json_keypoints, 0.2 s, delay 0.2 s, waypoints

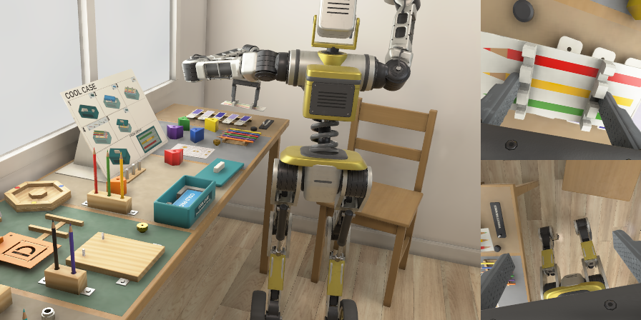R 401 -39 399, 0 0 -100, 0 -100 0, 110. L 344 313 100, -8 6 -100, 14 99 5, 85. Base. Camera -1757 177 654, 93 6 -36, 9 -99 6
{"right": {"points": [401.4, -39.4, 518.7, 401.5, 25.7, 398.7, 401.5, -104.3, 398.6]}, "left": {"points": [353.9, 306.2, 219.0, 351.9, 365.2, 102.0, 336.8, 261.1, 97.2]}, "base": [0.0, 0.0, 0.000]}

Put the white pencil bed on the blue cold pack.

{"right": {"points": [400.8, -38.7, 519.5, 400.9, 26.3, 399.6, 400.9, -103.7, 399.5]}, "left": {"points": [353.8, 306.2, 219.1, 350.9, 360.2, 101.9, 337.6, 265.9, 97.5]}, "base": [-14.4, -0.2, 0.034]}
